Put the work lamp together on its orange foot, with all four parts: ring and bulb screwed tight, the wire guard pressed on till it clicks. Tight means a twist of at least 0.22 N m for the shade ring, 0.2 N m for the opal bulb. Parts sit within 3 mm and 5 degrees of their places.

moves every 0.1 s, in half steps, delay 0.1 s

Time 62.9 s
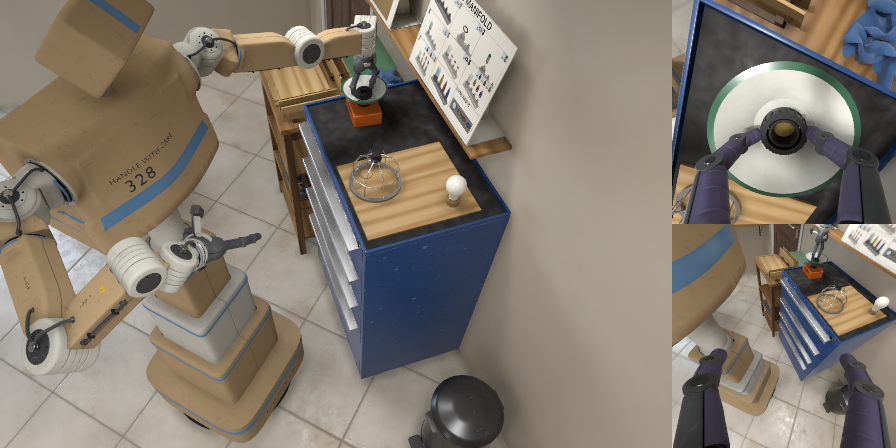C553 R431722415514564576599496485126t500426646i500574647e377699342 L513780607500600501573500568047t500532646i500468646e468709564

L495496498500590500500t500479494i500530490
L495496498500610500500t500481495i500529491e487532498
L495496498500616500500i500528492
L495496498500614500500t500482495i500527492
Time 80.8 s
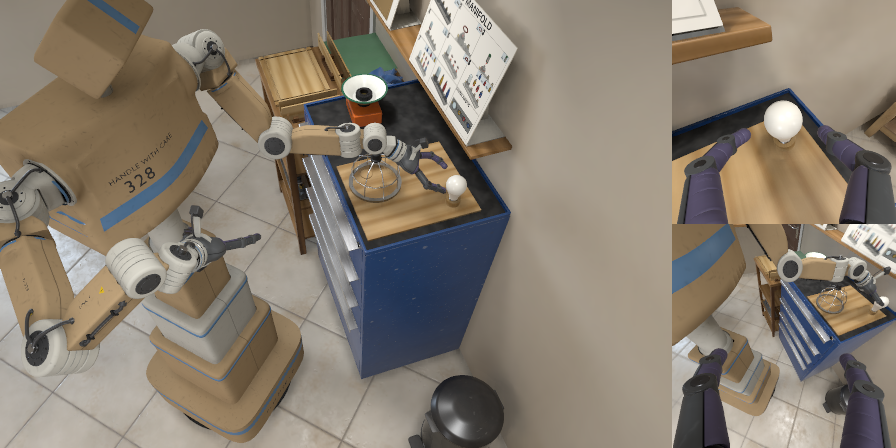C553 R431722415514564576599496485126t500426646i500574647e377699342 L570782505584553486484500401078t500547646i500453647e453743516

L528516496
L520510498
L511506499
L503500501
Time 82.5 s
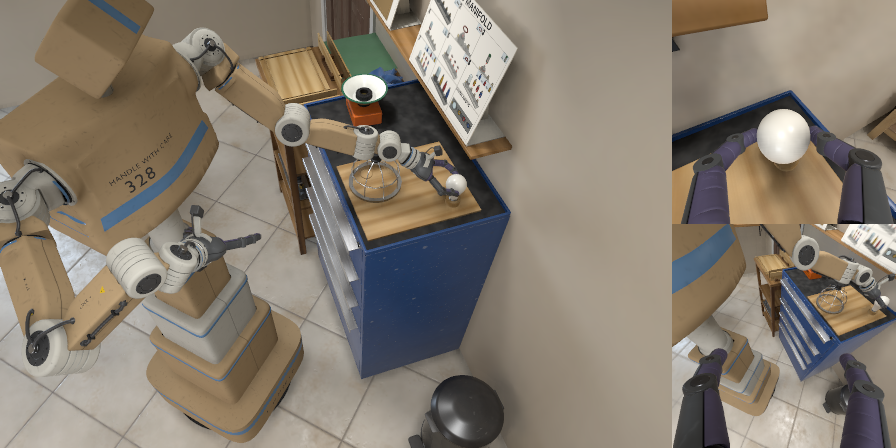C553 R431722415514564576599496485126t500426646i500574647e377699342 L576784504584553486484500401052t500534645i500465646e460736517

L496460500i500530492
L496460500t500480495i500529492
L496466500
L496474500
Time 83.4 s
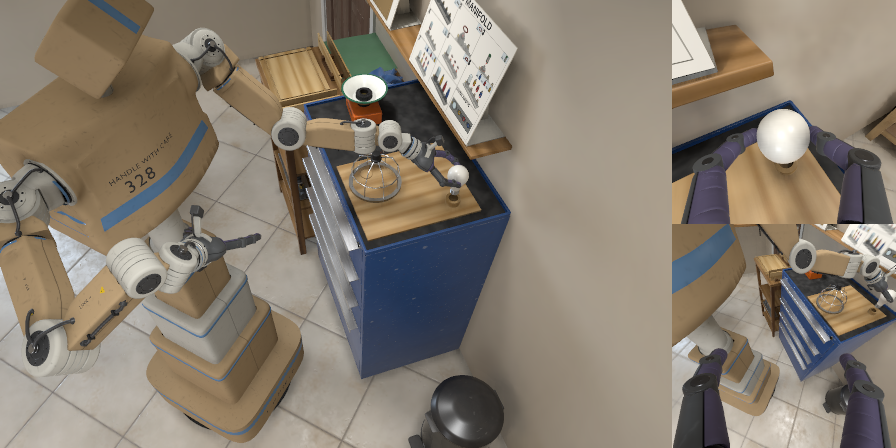C553 R431722415514564576599496485126t500426646i500574647e377699342 L576775504584553486484500401053t500534646i500465646e458738515

hold
hold
Lt500482496i500527493
L499496503
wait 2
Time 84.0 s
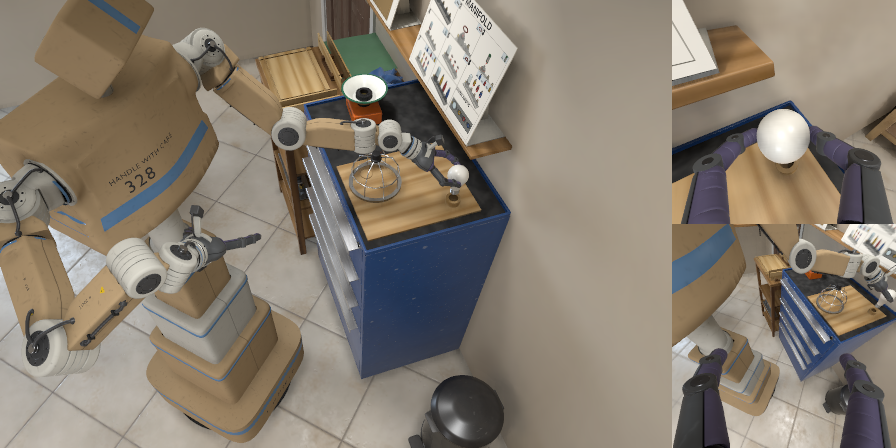C553 R431722415514564576599496485126t500426646i500574647e377699342 L576775504584553486484500401053t500534646i500465646e459738515

hold
L485476511500494500500
L473458525500486500500
L456454541500482500500
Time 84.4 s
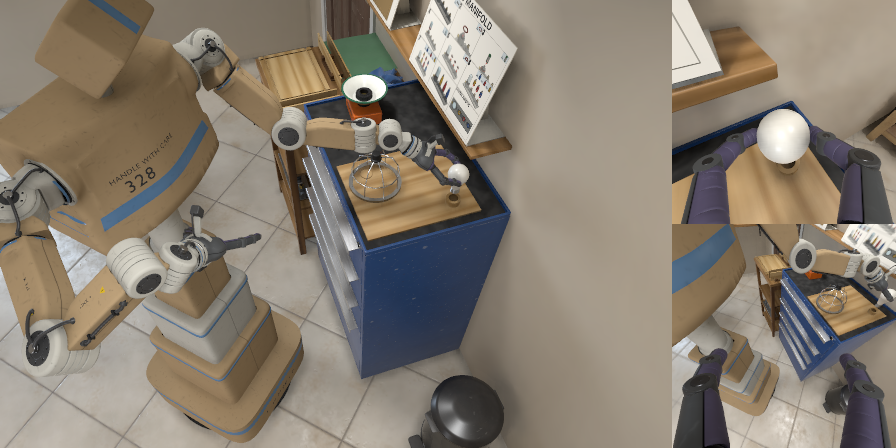C553 R431722415514564576599496485126t500426646i500574647e377699342 L574771507584553490488500401053t500534646i500465646e456740514

L445458554500482500500e460534506
L440464561500482500500e459534514
L441470566500482500500e461528517
L443474569500482500500
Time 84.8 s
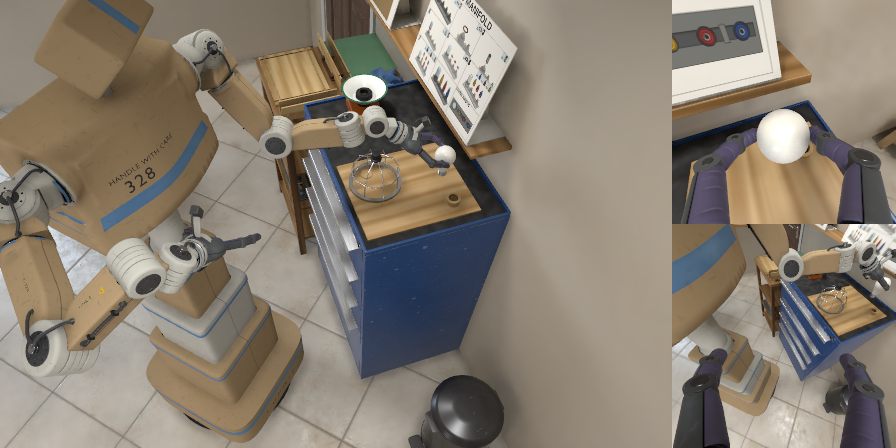C553 R431722415514564576599496485126t500426646i500574647e377699342 L563764518585553500500500400053t500534646i500465646e446748516

L443476569500482500500
L444480571500484500500
L443482574500484500500
L444484575500482500500
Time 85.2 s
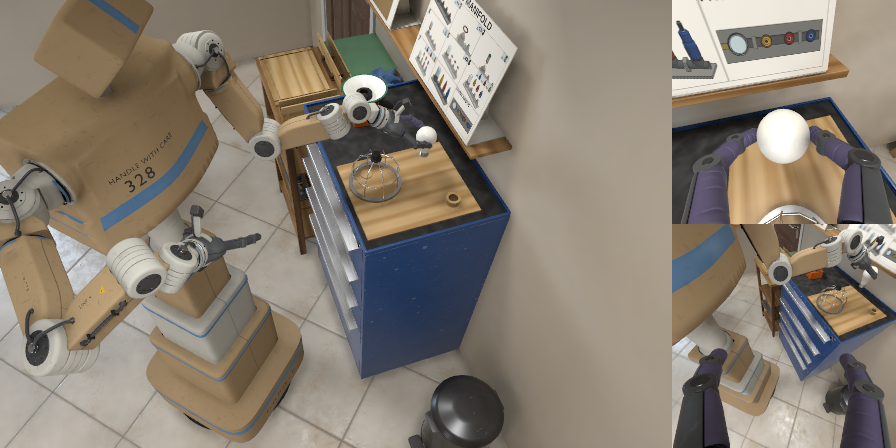C553 R431722415514564576599497485126t500426646i500574647e377699342 L551760533584553510512500401053t500534646i500465646e438753520

L445484577501482502500
L447484578501482502500e477512533
L450486579500484500500e479510532
L451488580500484500500
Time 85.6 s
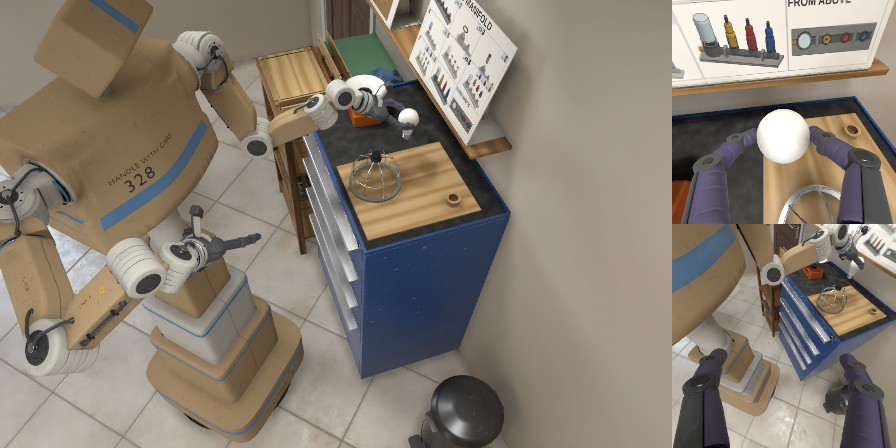C553 R431722415514564576599496485126t500426646i500574647e377699342 L538757551582553521525500403053t500534646i500465646e431756526

L450490579500482500500
L451490580500482500500
L454490581500482500500
L456492585500482500500
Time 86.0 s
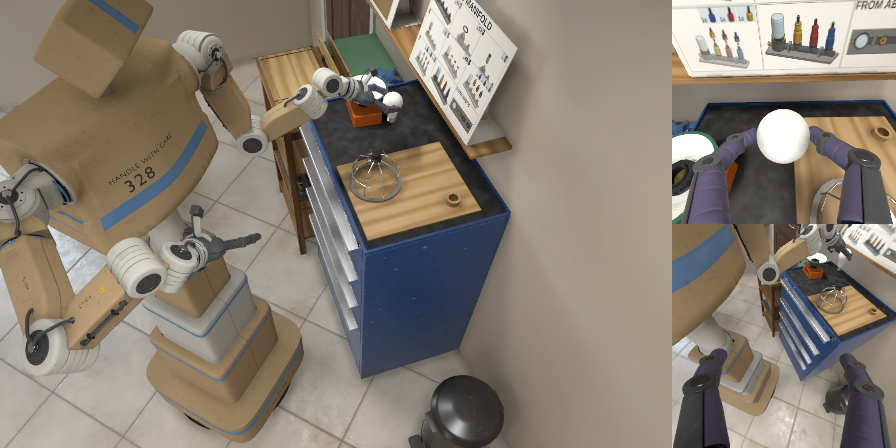C553 R431722415514564576599496485126t500426646i500574647e377699342 L528755568579553531537500407053t500534646i500465646e427757529

L457494586500482500500
L458496584500482500500
L459498585502480499500
L463500585502480499500e499500523
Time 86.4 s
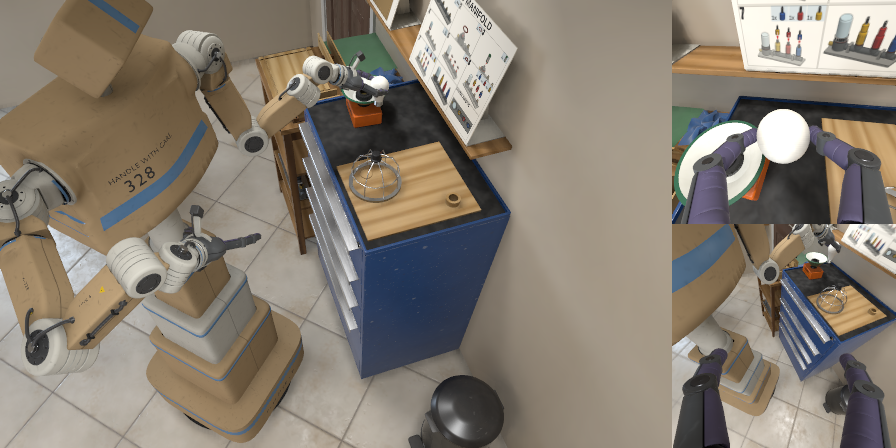C553 R431722415514564576599496485126t500426646i500574647e377699342 L520755584574554540547499412053t500534646i500465646e427757529

L465502584500480500500
L470506577500480500500
L476508564500482500500
L482510545500484500500
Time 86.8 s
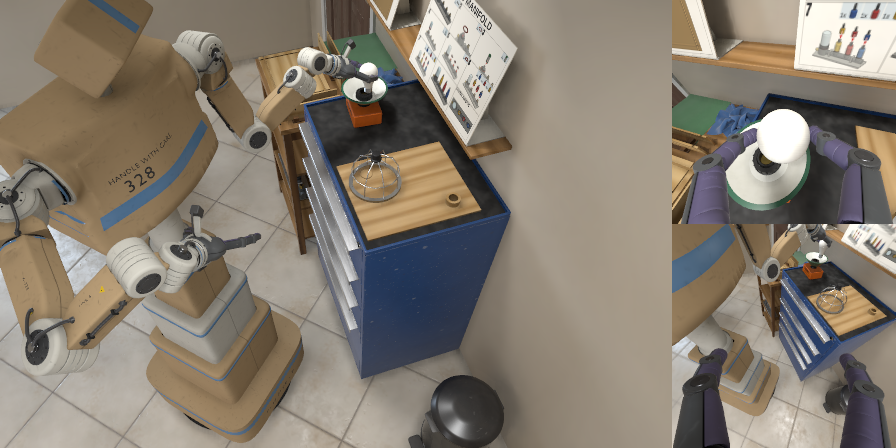C553 R431722415514564576599496485126t500426646i500574647e377699342 L514756601568553550560499420053t500534646i500465646e428756533

L488512527500486500500
L492508511
hold
hold
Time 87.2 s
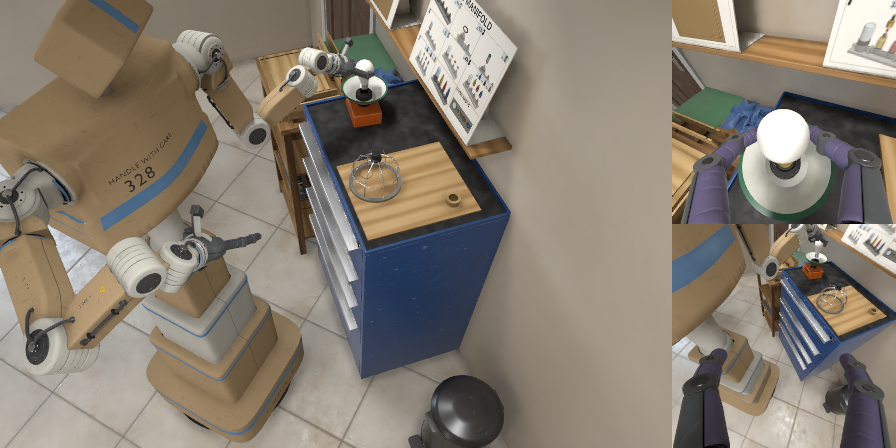C553 R431722415514564576599496485126t500426646i500574647e377699342 L512759606564554555566499424053t500534646i500465646e427757536

hold
hold
L498500501
L498504501
L496506500
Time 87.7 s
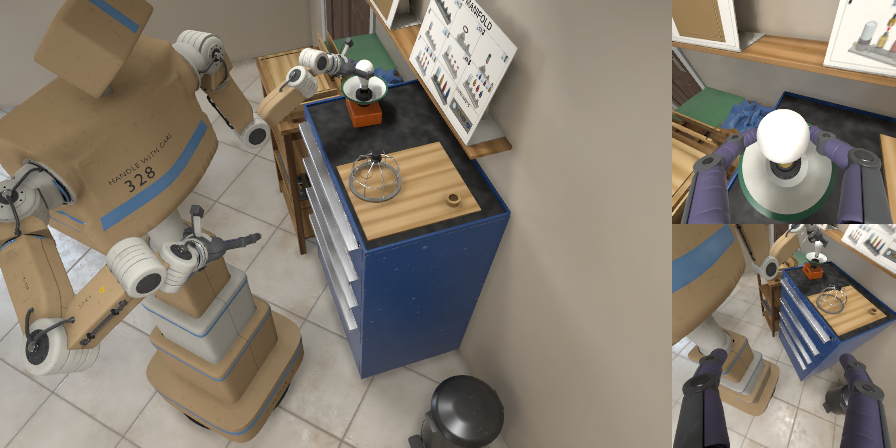C553 R431722415514564576599496485126t500426646i500574647e377699342 L512760606564554555566499424053t500534646i500465646e427757536

L496506500
L497508499
L497508499
L497506499
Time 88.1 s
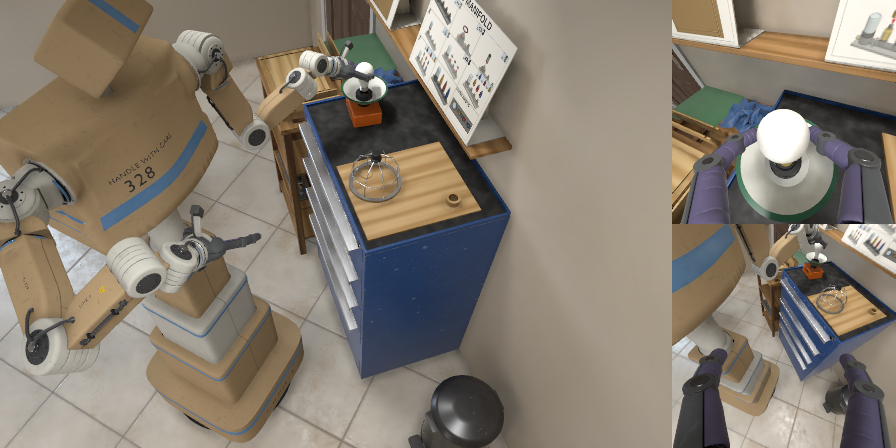C553 R431722415514564576599496485126t500426646i500574647e377699342 L512762606564554555566499424053t500534646i500465646e427757535

L496506500
L496506500
L496506500
L497506499e494500506
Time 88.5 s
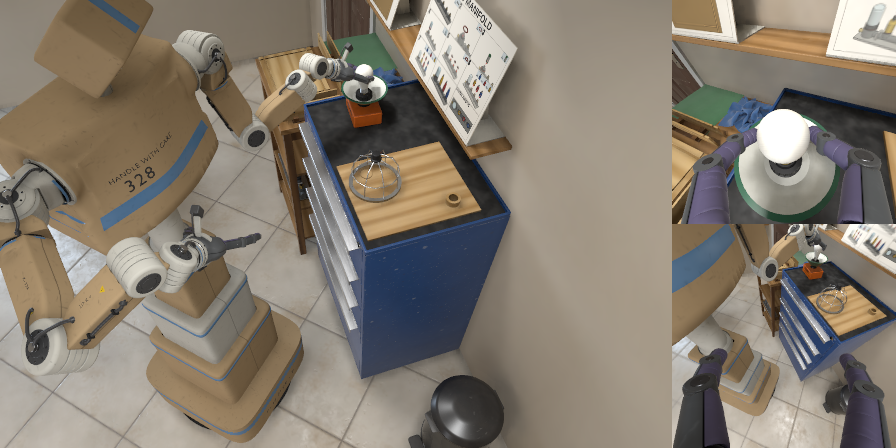C553 R431722415514564576599496485126t500426646i500574647e377699342 L512764606564554555566499425053t500534646i500465646e426757533

L497506499e494500506
L496496500e505500497
hold
hold
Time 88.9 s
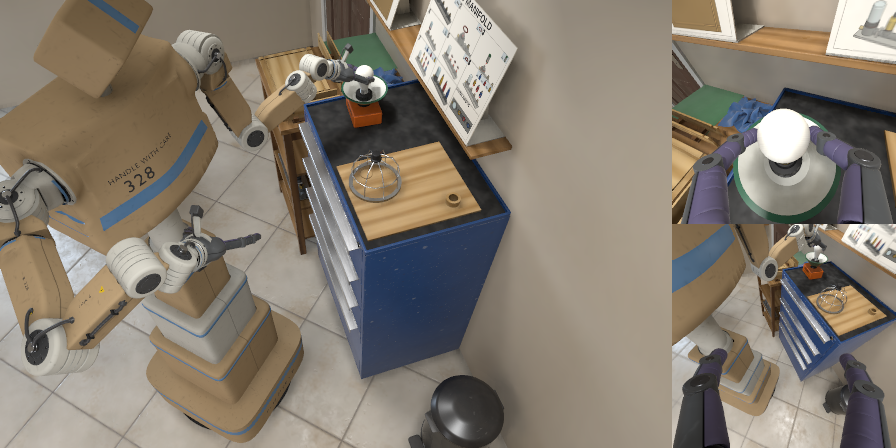C553 R431722415514564576599496485126t500426646i500574647e377699342 L512764606564554555565500424053t500534646i500465646e426757534

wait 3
Lt500489498i500516497
Lt500498500i500503500
Lt500502500i500498500
Lt500503500i500496500
Lt500505500i500494500
Lt500505500
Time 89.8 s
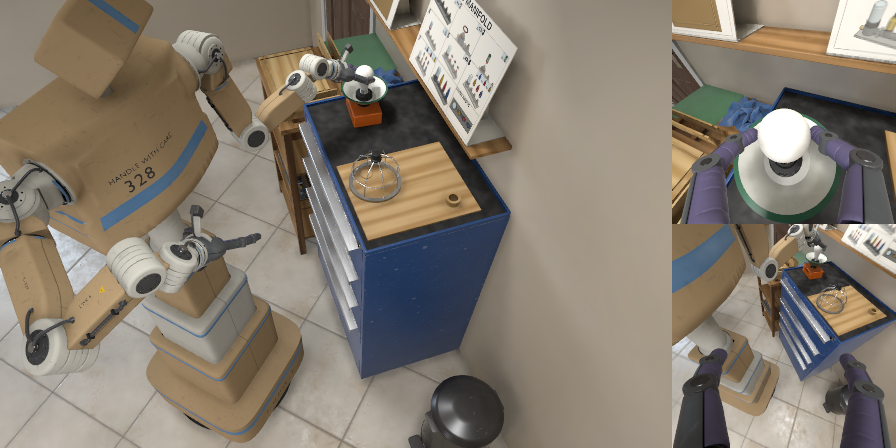C553 R431722415514564576599496485126t500426646i500574647e377699342 L512764606564554555566500424062t500539646i500461647e426757534

Li500497500
Lt500501500
L498496501497500504500t500502500i500498500
L498494501491500512500
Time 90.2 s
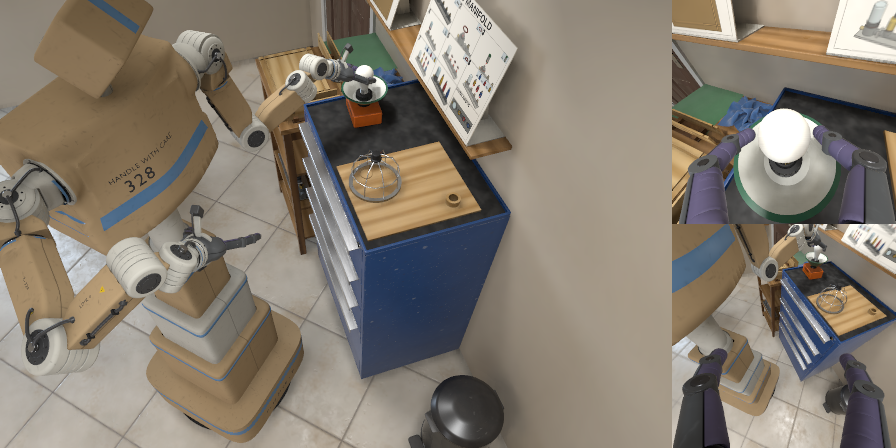C553 R431722415514564576599496485126t500426646i500574647e377699342 L512764606563556554566500424068t500542646i500458647e427757534

L499494503481500522500
L499494503474500531500
L500494504471500535500
L500492504471500537500
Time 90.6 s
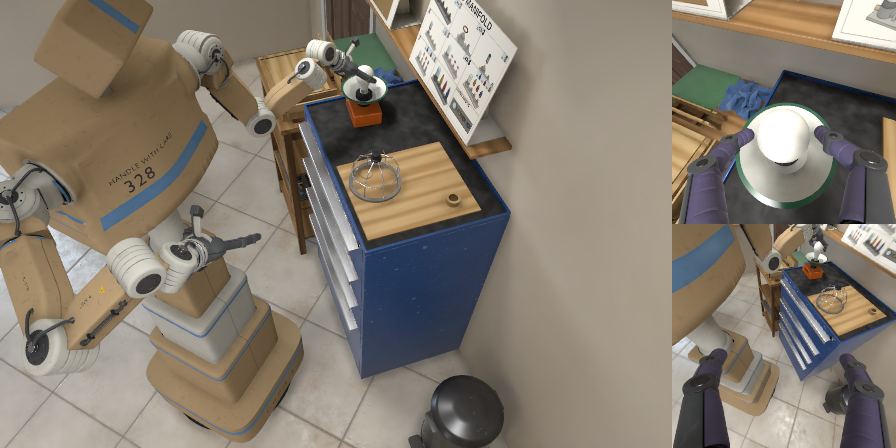C553 R431722415514564576599496485126t500426646i500574647e377699342 L512764606551574544566500424070t500543646i500457647e433752550

L502490503469500538500
L501490502468500537500
L499490503466490533500
L499490503460464527500
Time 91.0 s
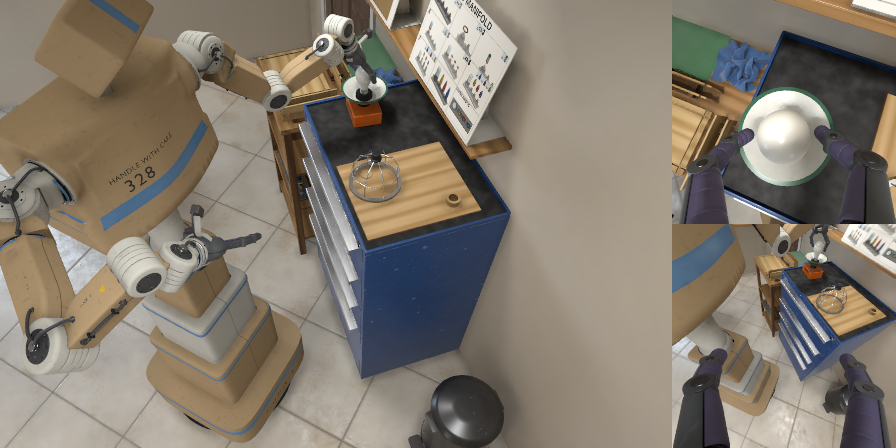C553 R431722415514564576599496485126t500426646i500574647e377699342 L513763607524595522571499429070t500543646i500457647e446739562

L499492503458438524500
L502492503461420524500
L499492503466408521500
L497494502479400512500
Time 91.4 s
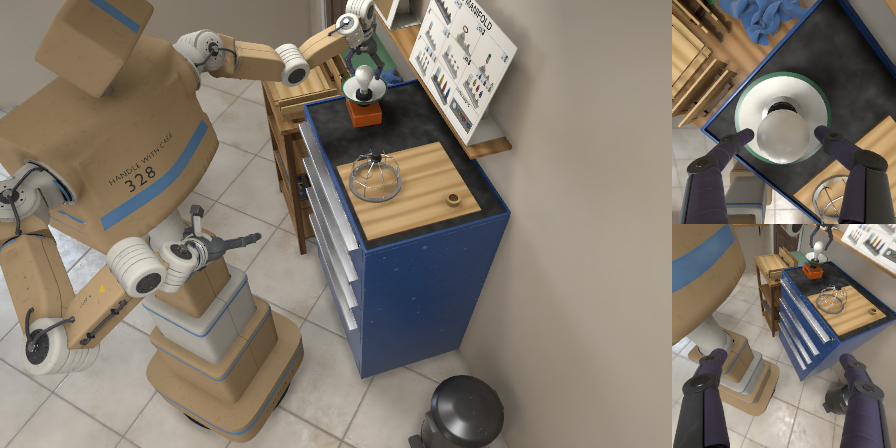C553 R431722415514564576599496485126t500426646i500574647e377699342 L513763607501600502599499484070t500543646i500457647e460719567

L495496498493398504500
L495496498498400501500
L495496498500408500500
L495496498500420500500
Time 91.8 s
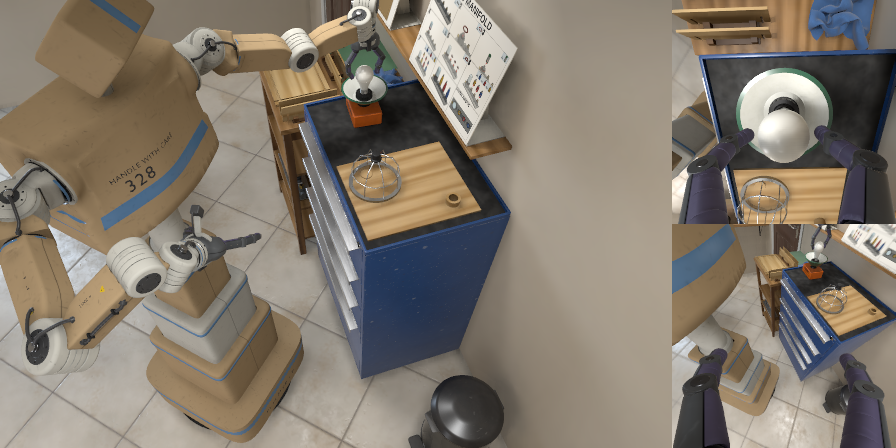C553 R431722415514564576599496485126t500426646i500574647e377699342 L513763607500600500584500553070t500543646i500457647e464712567

L496496497500444500500
L496496497500472500500
L495496498503492501500
hold
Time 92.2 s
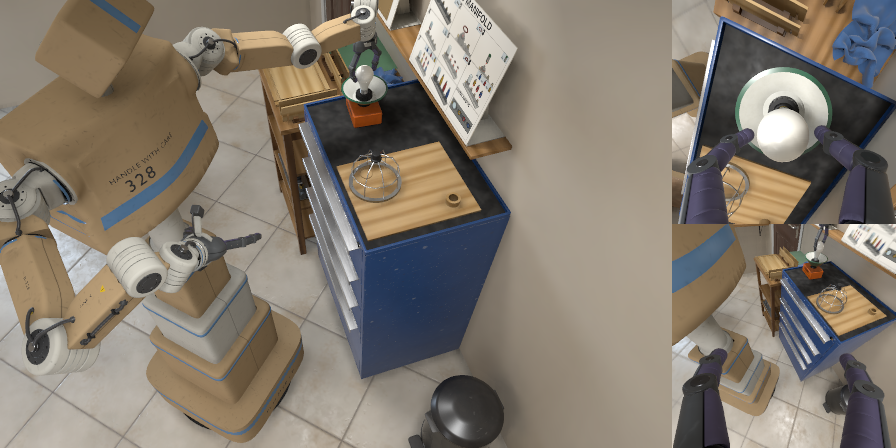C553 R431722415514564576599496485126t500426646i500574647e377699342 L513763607499600500572500569070t500543646i500457647e465710566

hold
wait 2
L495496496
L494496494
hold
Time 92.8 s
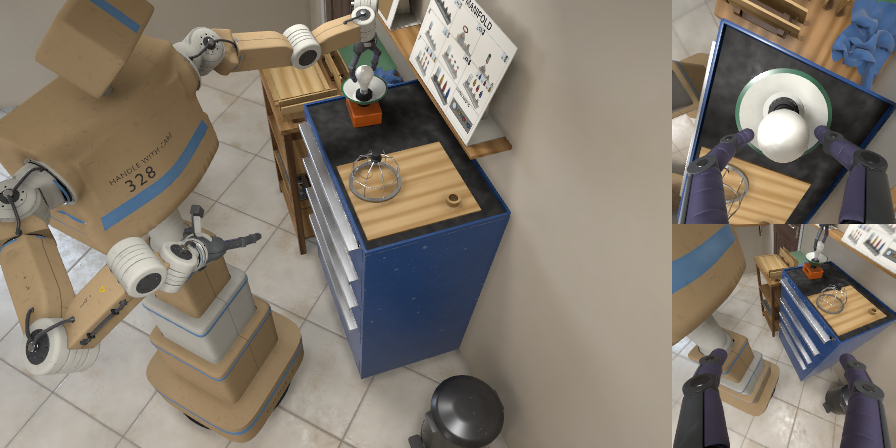C553 R431722415514564576599496485126t500426646i500574647e377699342 L513763607499600501573500569070t500543646i500457647e465710566

hold
Lt500496500i500504500
hold
Lt500491499i500513499
Lt500495500i500505500
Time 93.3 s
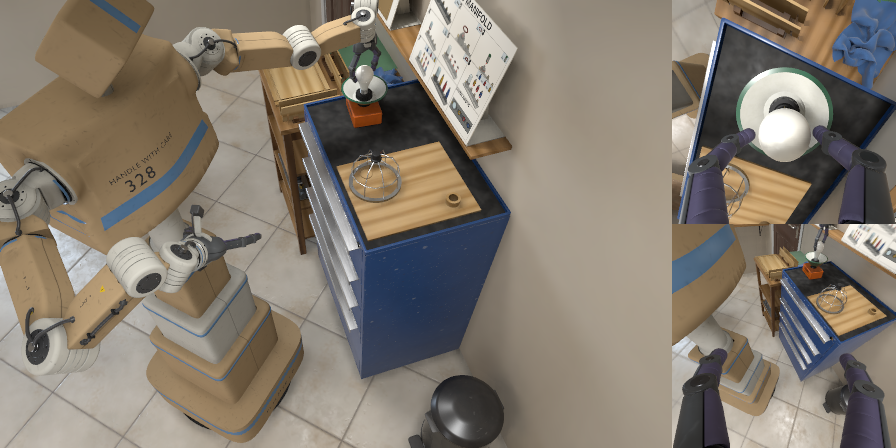C553 R431722415514564576599496485126t500426646i500574647e377699342 L513763607499600500573500569063t500540646i500460647e465710566

Lt500495500i500505500
Lt500493500i500510499
Lt500483497i500525494
Lt500474492i500537487
L495496498499502498500t500476493i500535488
L495496498499538498500i500534489
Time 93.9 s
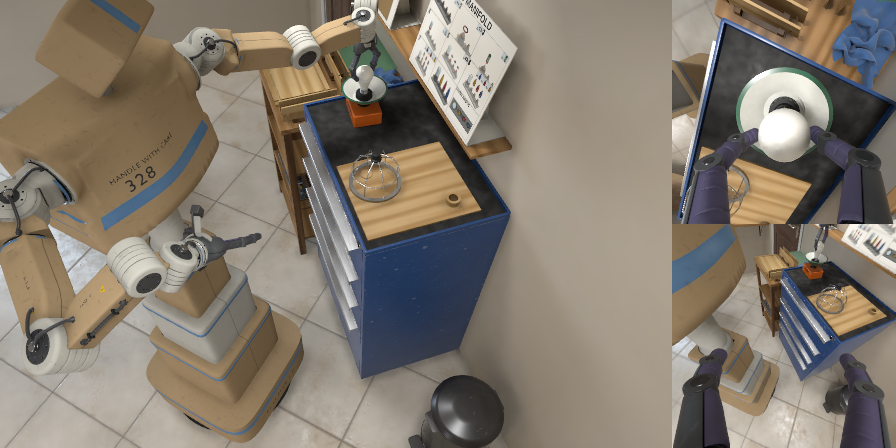C553 R431722415514564576599496485126t500426646i500574647e377699342 L513763607500600500573500568052t500535646i500466646e465711566

L495496498500584500500t500479495i500531491
L495496498500610500500t500480495i500530491
L494496497500614500500t500481495i500528492
L494496497500612500500t500481496
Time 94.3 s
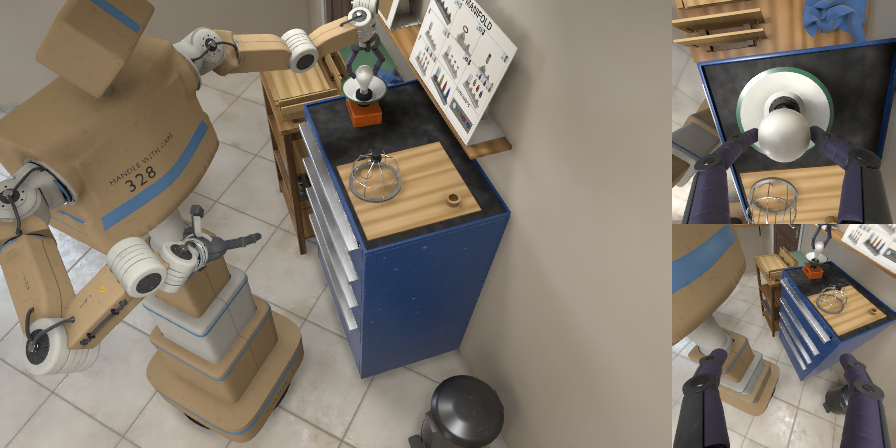C553 R431722415514564576599496485126t500426646i500574647e377699342 L513763607499600500600501492053t500535646i500466646e463715567

L496496497500616500500t500481496i500527493
L496496497500616500500
L494496497499614498500t500482496
L494496497499614498500
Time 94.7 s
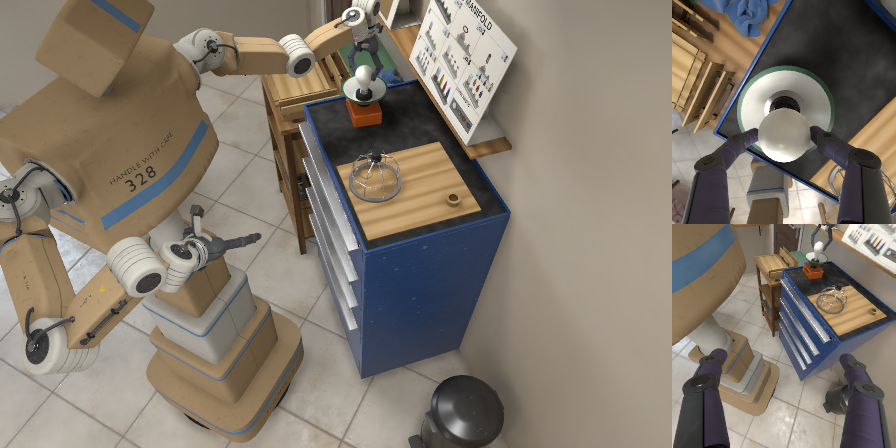C553 R431722415514564576599497485126t500426646i500574647e377699342 L513763607500600501559500419053t500535646i500466647e460719567

L495496498500612500500
L494496497500614500500
L494496497500614500500
L495496498498614501500
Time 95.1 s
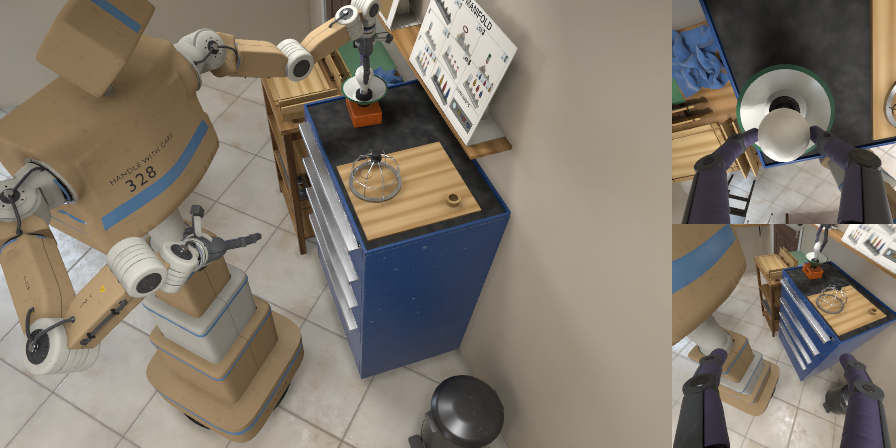C553 R431722415514564576599496485126t500426646i500574647e377699342 L513763607500600501489501401053t500535646i500466647e459721567

L495496498498614501500
L495496498500614500500t500483496i500526493
L494496497500616500500
L495496498498616501500e508478509
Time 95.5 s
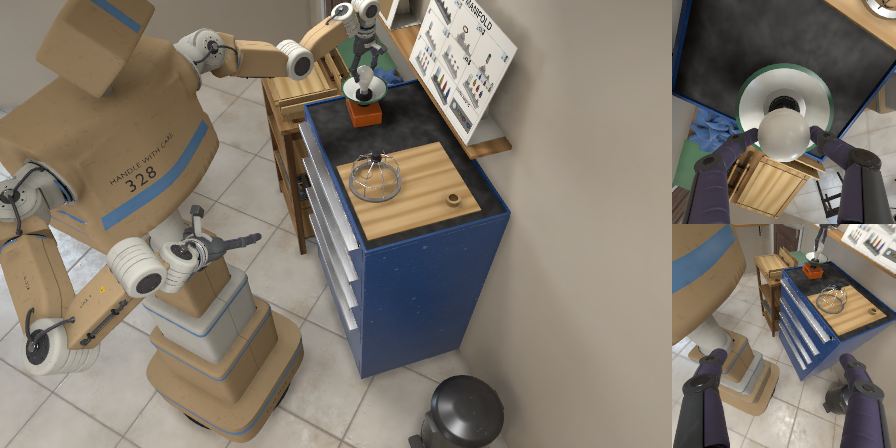C553 R431722415514564576599496485126t500426646i500574647e377699342 L513763607500600501417501444053t500535646i500465647e459721567

L495496498498612501500
L495494498498614501500
L495494498498616501500
L495494498498612501500
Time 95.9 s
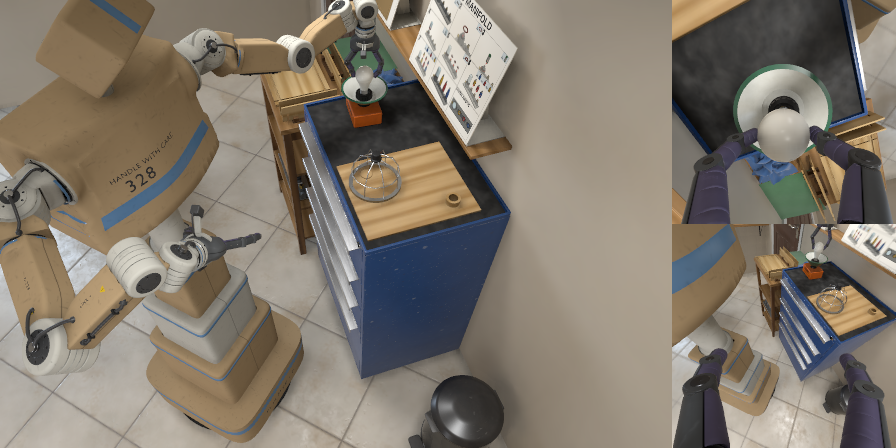C553 R431722415514564576599496485126t500426646i500574647e377699342 L513764607500600500403500525053t500535646i500465647e460716570

L495494498498616501500
L495494498498614501500
L494494497500614500500
L494494497500614500500
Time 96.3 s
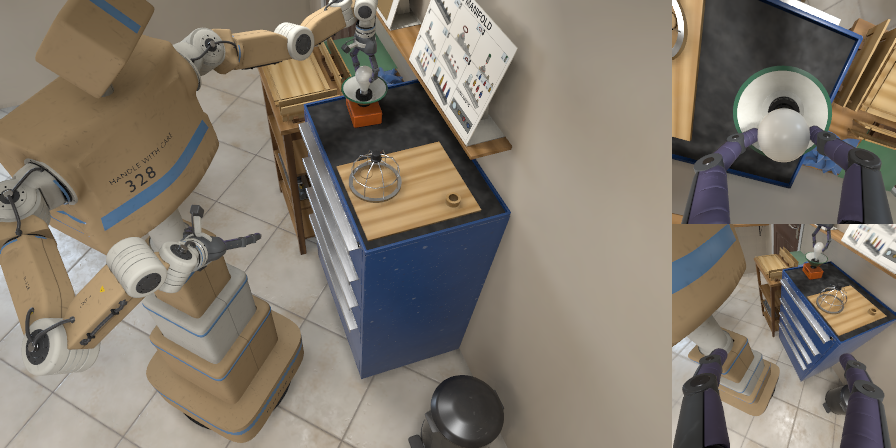C553 R431722415514564576599496485126t500426646i500574647e377699342 L513764607500600500455500589053t500535646i500465647e460708574

L495494498500616500500i500527492
L495494498500614500500
L494494497500612500500
L495494498500612500500
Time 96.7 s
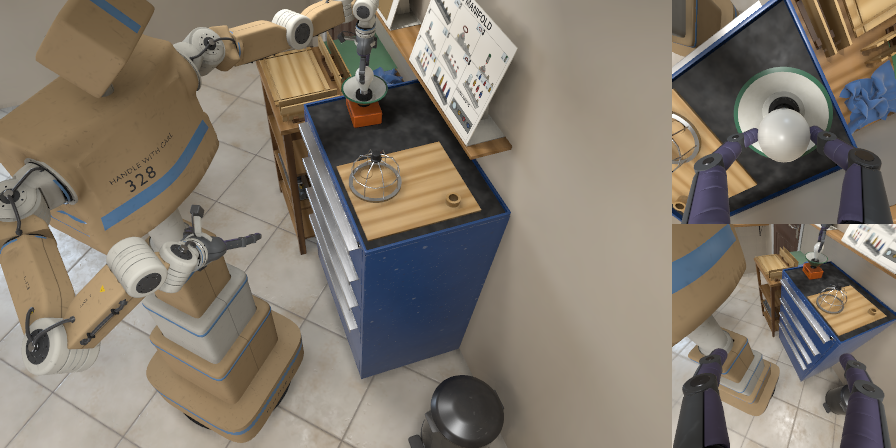C553 R431722415514564576599496485126t500426646i500574647e377699342 L513764607499600500539500592053t500535646i500466646e460702577

L495494498500610500500t500484497i500523494
L495494498500578500500t500494499i500510498
L495494498500532500500t500501500i500499500
Lt500503500i500497500
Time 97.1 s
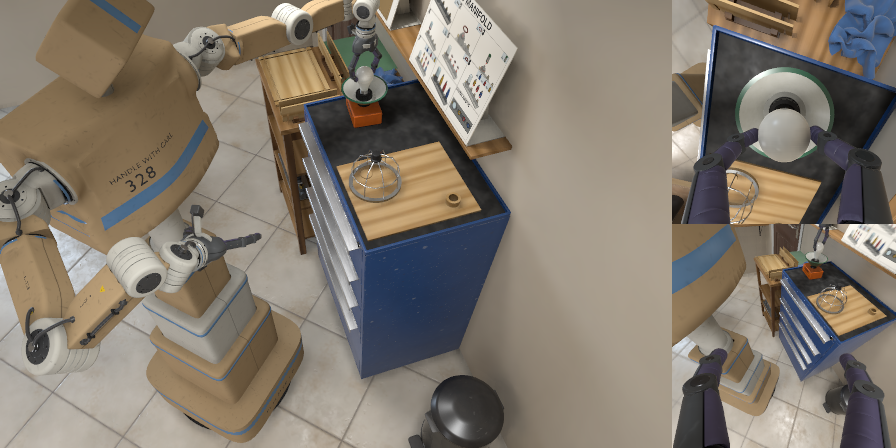C553 R431722415514564576599496485126t500426646i500574647e377699342 L513764607499600500581501558055t500536646i500465646e460700578

Lt500504500i500496500
Lt500506500i500493500
hold
Lt500502500i500497500
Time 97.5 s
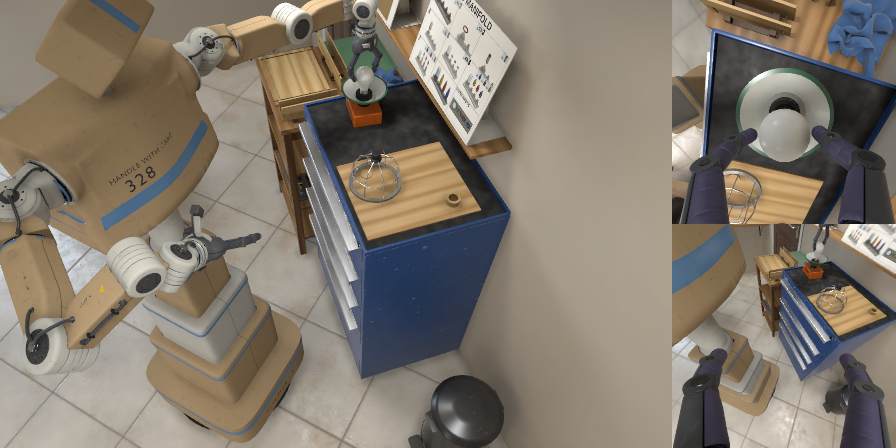C553 R431722415514564576599496485126t500426646i500574647e377699342 L513763607499600500581501558067t500542646i500459647e460699578

L495498496500498500500
L495496496500462500500
L495496498499416498500e500514496
L495496498502392499500
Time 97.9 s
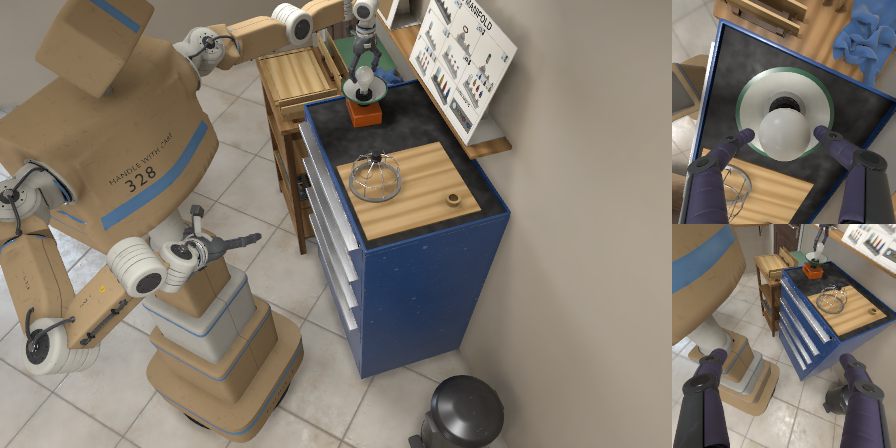C553 R431722415514564576599496485126t500426646i500574647e377699342 L513764607499600500560501580068t500543646i500458647e459701577

L495496498500386500500
L495496496500386500500
L496496497500388500500e502528487
L495496498500386500500
